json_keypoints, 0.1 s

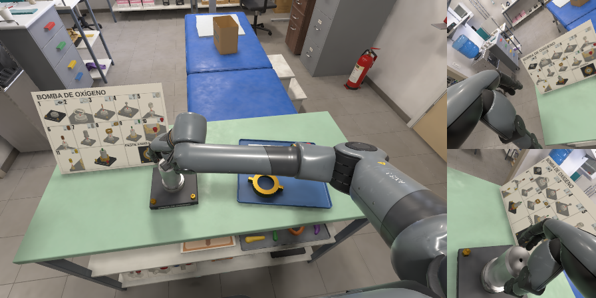R 531 111 143, 0 2 -100, 67 74 2, 69, tips 17 4 124, 27 89 125, 6 89 125, -13 40 67. L 359 422 456, -1 0 -100, -95 -30 1, 96, tips 17 13 122, 29 -106 123, 6 -107 125, -18 -107 121. Base. Head -8 50. Camera 126 -10 679, 63 -9 -77, -14 -99 0
{"right": {"points": [531.0, 108.0, 263.1, 501.6, 77.5, 142.3, 561.3, 143.5, 143.9], "thumb": [17.3, 3.8, 123.7], "index": [27.4, 89.4, 124.8], "middle": [5.6, 89.1, 125.0], "ring": [-13.1, 40.2, 66.5]}, "left": {"points": [359.5, 422.2, 575.5, 303.2, 404.7, 456.0, 413.9, 439.6, 455.1], "thumb": [16.9, 12.7, 121.9], "index": [29.1, -106.0, 123.5], "middle": [5.6, -106.9, 124.6], "ring": [-18.0, -107.0, 121.0]}, "base": [0.0, 0.0, 0.000], "head": [-0.138, 0.879]}

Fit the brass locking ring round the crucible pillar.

{"right": {"points": [530.4, 104.9, 292.3, 500.4, 73.8, 171.5, 560.9, 140.8, 173.0], "thumb": [17.2, 3.1, 123.6], "index": [27.4, 91.0, 124.8], "middle": [5.6, 90.8, 125.0], "ring": [-13.2, 40.2, 66.0]}, "left": {"points": [359.4, 422.3, 575.5, 303.1, 404.7, 456.0, 413.8, 439.7, 455.1]}, "head": [-0.136, 0.878]}
